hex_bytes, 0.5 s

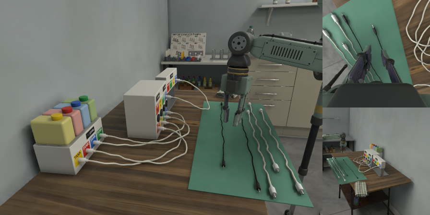R 228 320 674, -6 100 -7, -79 -1 61, 26. Base. Camera 1229, -1 37 93, 100 4 0

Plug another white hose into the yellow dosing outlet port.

B433168B88587FF49FC7C800800800
